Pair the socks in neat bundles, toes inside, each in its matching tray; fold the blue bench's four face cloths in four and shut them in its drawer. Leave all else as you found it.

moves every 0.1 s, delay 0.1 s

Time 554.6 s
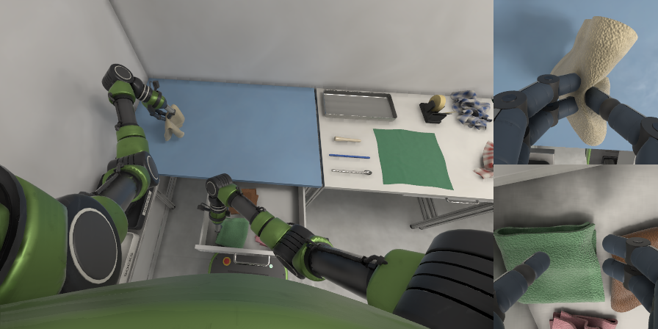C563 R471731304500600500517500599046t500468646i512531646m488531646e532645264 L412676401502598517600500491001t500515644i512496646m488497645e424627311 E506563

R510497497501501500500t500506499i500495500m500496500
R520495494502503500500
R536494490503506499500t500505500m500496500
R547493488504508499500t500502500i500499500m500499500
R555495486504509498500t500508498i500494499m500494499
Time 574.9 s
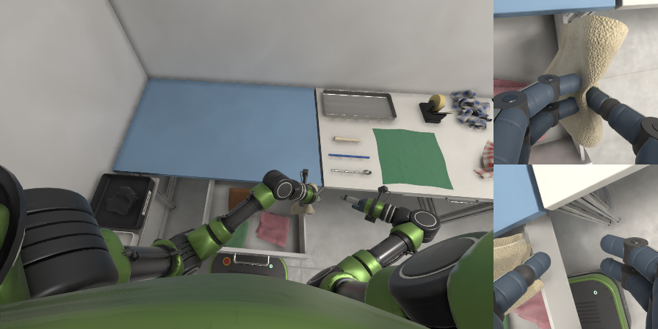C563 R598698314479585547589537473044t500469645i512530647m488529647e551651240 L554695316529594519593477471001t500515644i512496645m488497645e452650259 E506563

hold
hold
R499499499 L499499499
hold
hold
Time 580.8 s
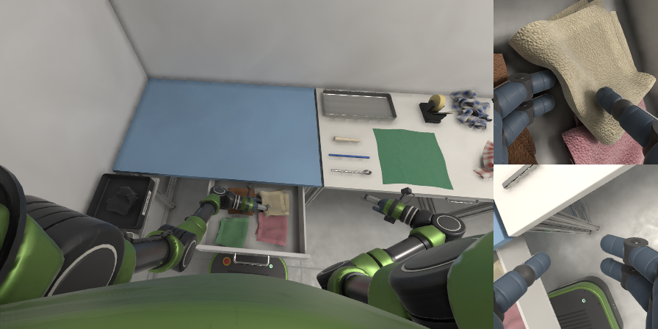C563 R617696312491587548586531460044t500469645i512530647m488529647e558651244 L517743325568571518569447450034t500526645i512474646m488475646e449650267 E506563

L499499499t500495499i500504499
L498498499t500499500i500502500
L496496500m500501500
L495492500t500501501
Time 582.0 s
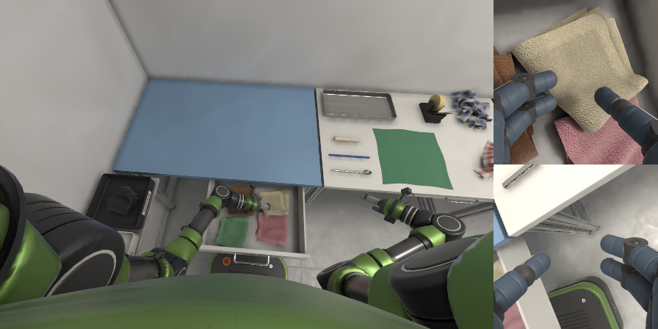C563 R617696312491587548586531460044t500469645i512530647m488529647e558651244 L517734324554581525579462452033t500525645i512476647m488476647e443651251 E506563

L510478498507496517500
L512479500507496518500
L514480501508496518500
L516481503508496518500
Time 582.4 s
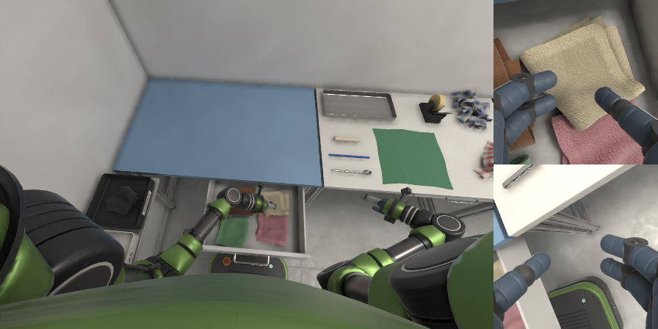C563 R617696312491587548586531460044t500469645i512530647m488529647e558651244 L519727323536587534587481455033t500526645i512475647m488476647e439650246 E506563

L518482504508496518500
L520482505507496519500
L520483506507496518500
L515487505505497513500
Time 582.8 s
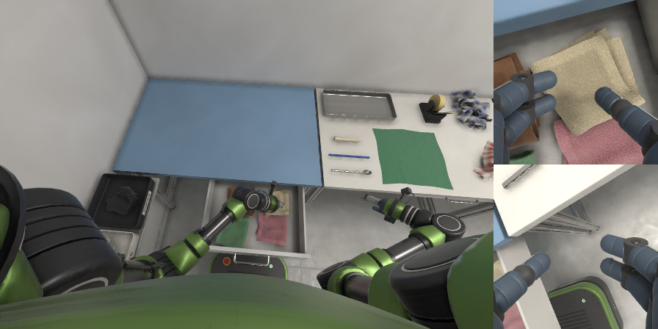C563 R617696312491587548586531460044t500469645i512530647m488529647e558651244 L525721325516589542591504458033t500526645i512475647m488476647e440651250 E506563

hold
hold
L500499499
hold
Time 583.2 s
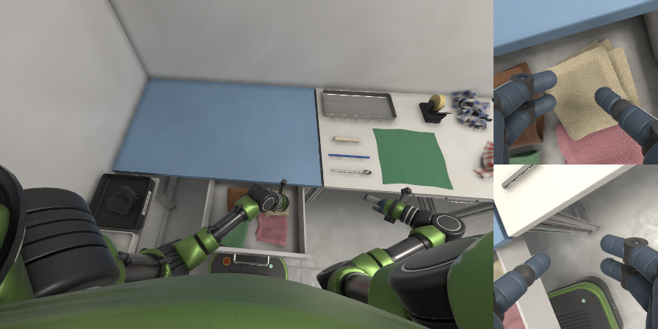C563 R617696312491587548586531460044t500469645i512530647m488529647e558651244 L528718326504588547591516461033t500526645i512475647m488476647e444651253 E506563

hold
R488498505500498498500t500501500i500499500m500498499 L492494500t500508500i500492500m500492500
R476497511500496496500t500506499i500495499m500494499 L483488501501501501500t500514500i500487500m500486500
R459496517500494493500t500502500i500498500m500498500 L473480503t500512500i500488500
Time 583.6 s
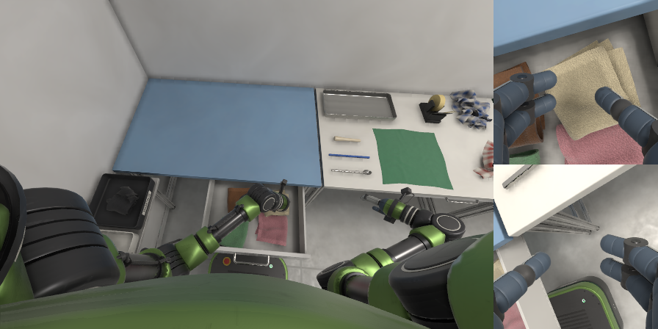C563 R616696312491587548586531460043t500469645i512530647m488529647e558651244 L528718327504588547591516461036t500527645i512474647m488474647e444651253 E506563

R448495522500492491500t500506499i500495499m500495499 L465475504501502501500
R440494524500491489500t500499501i500501501m500502501 L458471505501502501500m500497500
R437494525501490488500t500498501 L454470505501503501500
R436495522501489487500 L452470506501503502500
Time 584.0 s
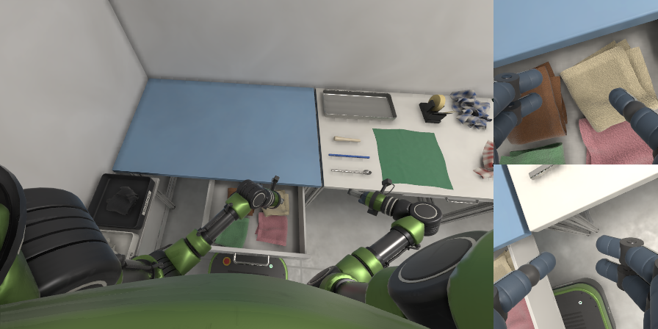C563 R602695319495588546592522467035t500474645i512526646m488525646e549651239 L518711328505588547590517459059t500539645i512463647m488462647e439650248 E506563

R438495519501489487500i500501500m500502500 L451472507501503502500
R441496513501488488500 L450475507501502502500
R443498509502487488500 L450479507502502502500
R446499505503485487500 L449481507502502502500
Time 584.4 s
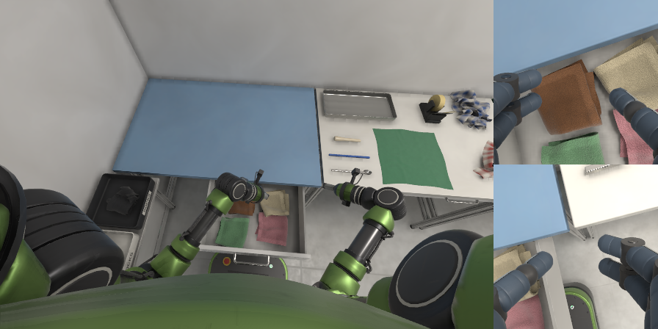C563 R582693326503589546597508479040t500471646i512528647m488528647e544649229 L503702330505588548588519456059t500539645i512462647m488462647e435649240 E506563

R448499503505483487500 L448483507502502502500
R450499501505481487500 L447483508503502502500
R451500500505480487500 L447484509503502502500
R452500498505480486500 L447484510503502502500
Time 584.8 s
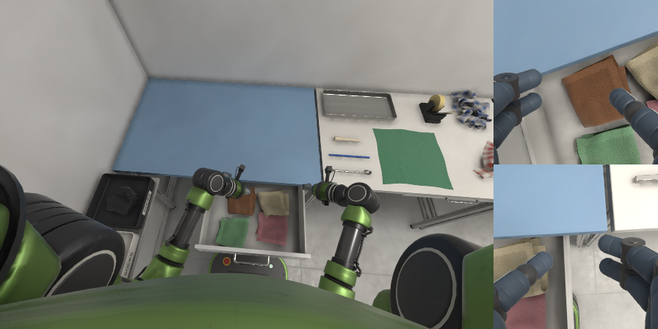C563 R565693328507586550600494497040t500471646i512528647m488528647e545648220 L486696333505587550586521454059t500539645i512462647m488462647e436648233 E506563

R454501496505480486500 L447485510502502502500
R455501493505481486500 L446487510502502502500
R457501491505481487500 L445488510502502502500
R459502488505481487500 L444490511503502502500
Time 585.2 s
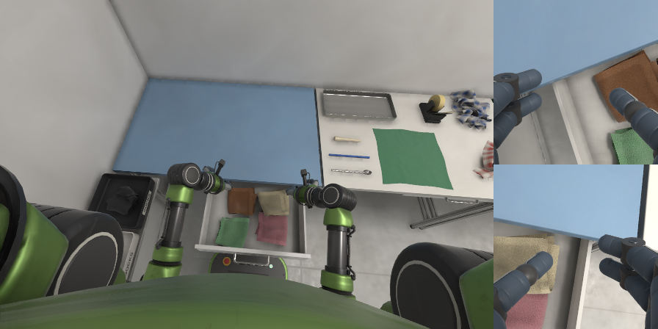C563 R549693328509582557596477518040t500471646i512528647m488528647e550646214 L468691337505585552585524453059t500539645i512462647m488462647e442648231 E506563

R462502486505480487500 L444491511503502502500
R466502484505482488500 L448493510
R471501483504484489500 L453495509502502501500
R477501485504487491500 L461497508
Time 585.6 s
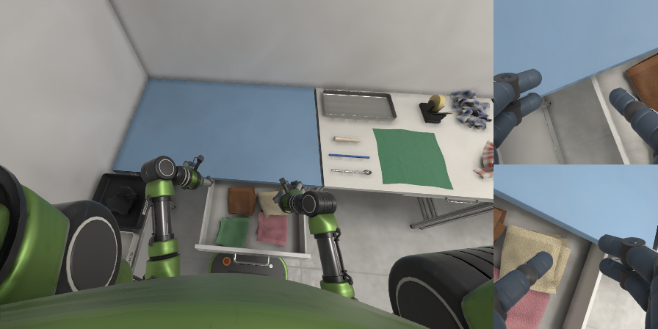C563 R537694324508577563585462536040t500471646i512528647m488528647e558645209 L450688341506584555583526451059t500539645i512462647m488462647e448649235 E506563

R483501487503490493500 L470498506501501501500
R490501492502493496500 L481499504
R495500496
hold
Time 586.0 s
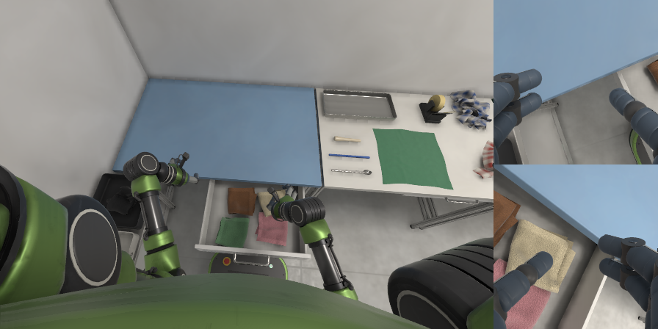C563 R530694320507574567576453544040t500471646i512528647m488528647e565644208 L439687343506583556582527450059t500539645i512462647m488462647e449650240 E506563

hold
L500499499
R500500499
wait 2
R501500499 L501500499
R501501499
hold
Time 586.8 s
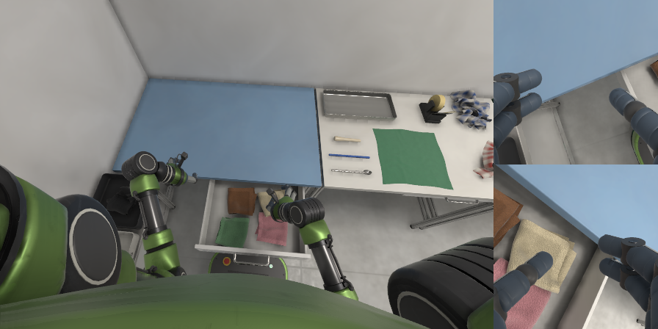C563 R530694319506574567575452545040t500471646i512528647m488528647e565643207 L439687343506583556582528450059t500539645i512462647m488462647e449650241 E506563

R500500499
hold
hold
B496501500
B485502500
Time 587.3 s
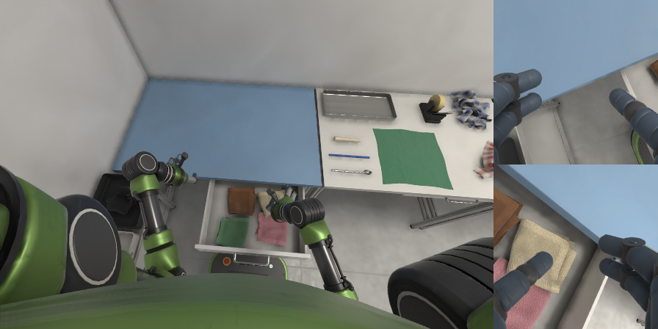C563 R530695319506574567575453545040t500471646i512528647m488528647e565643207 L439687343506583556582528450059t500539645i512462647m488462647e449650240 E506563

L500499498 B469504501
L500497495501500500500 B455506501
B447507501
B445507501
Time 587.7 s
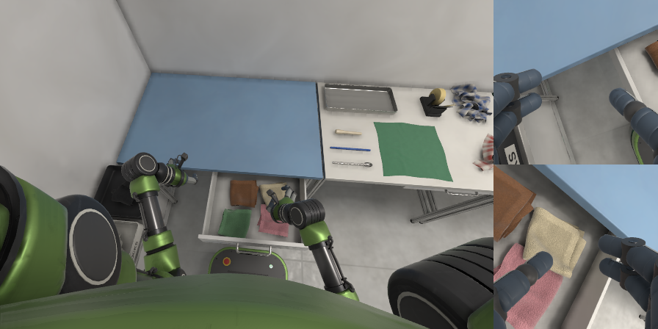C563 R530695317506574567576453545040t500471646i512528647m488528647e565643207 L439687341505583555582528450059t500539645i512462647m488462647e449649240 E506563

B450507501
R501502504499500500500 B461505501
B477503500
L501503506
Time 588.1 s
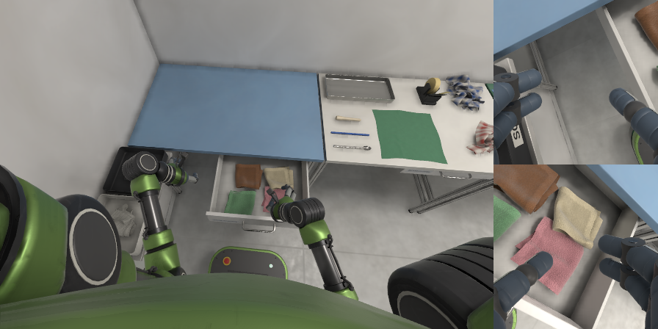C563 R530694321506574567575452545040t500471646i512528647m488528647e566644212 L439686345506582556582528451059t500539645i512462647m488462647e450650245 E506563

hold
hold
hold
R499498496
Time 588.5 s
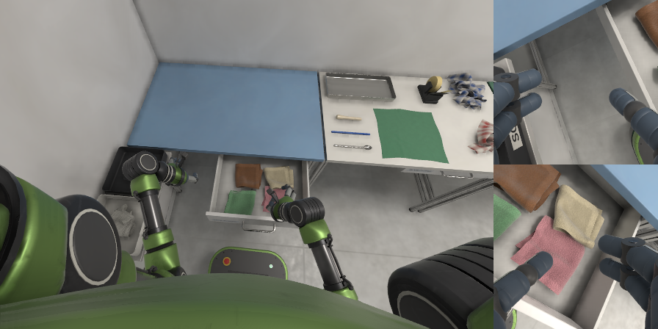C563 R530695319506575566575453546040t500471646i512528647m488528647e564643206 L439687343505583556582528450059t500539645i512462647m488462647e448650239 E506563

hold
hold
hold
hold
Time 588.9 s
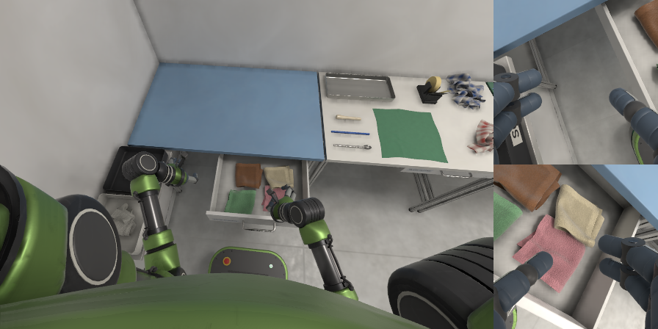C563 R530694320506574567575453546040t500471646i512528647m488528647e565643208 L439687344505583556582528451059t500539645i512462647m488462647e449650241 E506563

hold
hold
hold
hold
